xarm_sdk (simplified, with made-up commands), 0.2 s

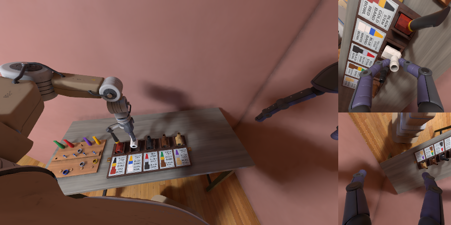R 344 -193 448, 0 0 -100, 0 100 0, 126, tips 0 -74 146, 0 74 147. L 343 339 116, 0 0 -100, 53 85 0, 16, tips 0 16 145, 0 -16 146. Base. Head 20 45. Camera 92 29 652, 66 24 -71, 34 -94 0
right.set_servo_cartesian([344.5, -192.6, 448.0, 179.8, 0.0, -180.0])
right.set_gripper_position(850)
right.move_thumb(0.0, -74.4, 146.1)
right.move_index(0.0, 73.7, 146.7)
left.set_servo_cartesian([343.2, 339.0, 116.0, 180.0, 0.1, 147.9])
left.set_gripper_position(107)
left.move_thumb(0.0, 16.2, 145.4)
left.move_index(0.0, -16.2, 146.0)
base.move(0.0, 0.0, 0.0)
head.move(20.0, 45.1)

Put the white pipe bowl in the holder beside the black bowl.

right.set_servo_cartesian([344.3, -192.5, 448.1, 179.8, 0.0, -180.0])
right.move_index(0.0, 73.6, 146.8)
left.set_servo_cartesian([343.0, 339.9, 112.4, 180.2, -1.3, 148.4])
left.set_gripper_position(2)
left.move_thumb(0.0, 10.3, 143.1)
left.move_index(0.0, -6.9, 142.7)
base.move(0.1, 0.0, 0.0)
